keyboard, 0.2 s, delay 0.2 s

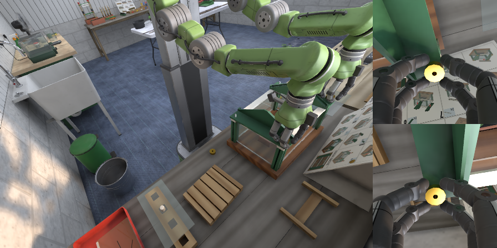R 242 457 363, 0 100 0, 87 0 49, 13, tips 18 -15 147, 18 14 147, -18 15 147, -18 -14 147. L 481 457 548, 0 100 0, 94 0 35, 13, tips 18 14 147, 18 -15 147, -18 -15 147, -18 15 147. Base. Camera 661, -11 68 73, 99 17 0

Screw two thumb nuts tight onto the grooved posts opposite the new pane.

R> q24 L> r1 w1 q24 x1
